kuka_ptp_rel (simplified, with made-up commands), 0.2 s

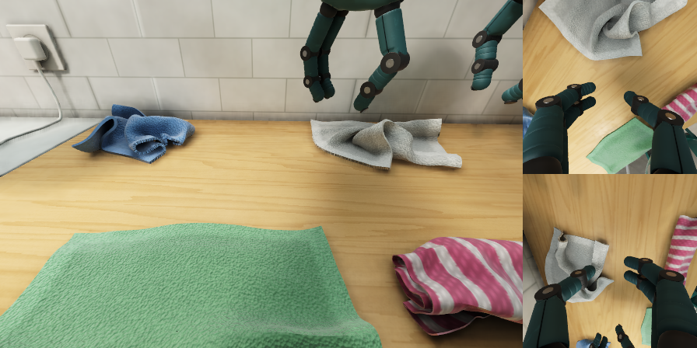R joints 90 72 -76 95 99 -87 -137, 483 -294 1010, 1 0 -100, -100 1 -1, 40, tips 0 -29 145, 12 28 146, -12 28 147. L joints 111 15 -90 60 -73 79 -75, 494 -104 996, 6 -2 -100, -78 -62 -4, 40, tips 0 29 146, 12 -28 146, -12 -28 147. Torso joints 486. Base. Head 0 33. Camera 197 0 1064, 84 0 -54, 0 -100 0

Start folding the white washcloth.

R: PTP_REL {A1 -1.01, A2 1.60, A3 0.14, A4 -0.45, A5 -0.09, A6 -0.01, A7 -2.24}
R: GRIP(40.4)
L: PTP_REL {A1 -1.11, A2 -6.85, A3 -0.21, A4 -10.35, A5 -0.16, A6 -0.26, A7 -0.65}
L: GRIP(40.2)
